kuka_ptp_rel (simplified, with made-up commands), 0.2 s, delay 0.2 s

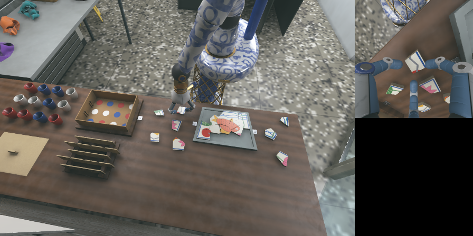R joints 4 43 -26 127 52 21 -95, 370 -164 29, -1 0 -100, 94 35 -1, 52, tips 0 -34 136, 30 17 135, -30 17 135. Torso joints 587. Base. Camera 873 -97 753, -52 -8 -85, -15 99 0

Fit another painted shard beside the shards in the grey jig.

PTP_REL {A1 2.09, A2 1.55, A3 2.69, A4 -0.31, A5 1.71, A6 -2.14, A7 -1.66}
GRIP(52.6)
